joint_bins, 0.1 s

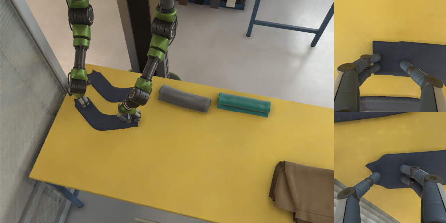R joints -9 9 60 -27 -98 -41, 437 -212 822, 1 0 -100, 59 81 0, 40, tips 0 -29 145, 12 28 147, -12 28 146. L joints -11 7 62 43 -55 99, 487 82 822, 0 0 -100, 32 -95 0, 40, tips 0 29 145, 12 -28 146, -12 -28 146. Torso joints 828. Base. Camera 1177 500 2328, -45 -14 -88, -23 97 -3

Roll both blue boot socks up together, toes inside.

128 128 126 128 129 129 82 128 128 128 128 128 128 128 128 128 128 128 127 128 129 127 82 128 128 128 128 128 128 128 128 128 128 128 128 128
